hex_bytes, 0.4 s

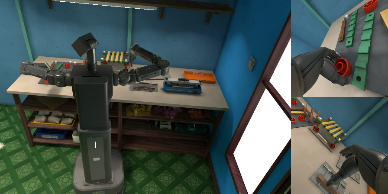R -51 908 1713, 0 100 0, -14 0 99, 81, tips 13 -10 103, 18 89 104, 3 90 105, -11 90 102, -24 88 86. L -820 1152 1727, 0 100 1, 62 0 -78, 63, tips 13 -1 105, 18 -77 105, 3 -77 105, -10 -78 102, -23 -79 90. Base. Camera 1184, 5 59 80, 100 -8 0

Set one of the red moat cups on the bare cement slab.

8008008008008008000008008008008008008008008008008008008008008008007FF7FA8188008008005F18007AA80080086E80080087480080186A80080288480D800800800
